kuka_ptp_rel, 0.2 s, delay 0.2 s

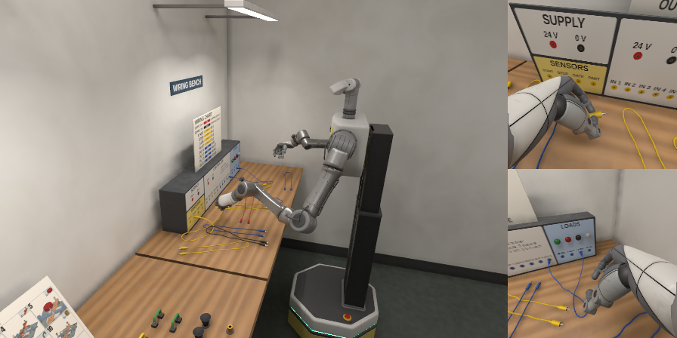R joints -19 57 -3 136 24 -53 89, 482 -398 184, 35 49 -80, 82 -57 0, 12, tips 16 31 122, 18 71 124, 7 47 80, -11 44 71. L joints 16 28 -27 104 15 -59 79, 665 199 74, 21 -56 -80, -89 -44 7, 0, tips 18 -40 122, 19 -62 123, 7 -49 68, -11 -47 60. Torso joints 804. Base. Camera 133 1687 932, 22 -90 -37, -97 -25 2

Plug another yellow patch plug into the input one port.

R: PTP_REL {A1 0.00, A2 -0.08, A3 -0.07, A4 -0.05, A5 -0.09, A6 0.04, A7 -0.03}
R: GRIP(12.4)
L: PTP_REL {A1 1.37, A2 -6.20, A3 -0.02, A4 -3.07, A5 -10.68, A6 -6.65, A7 9.89}
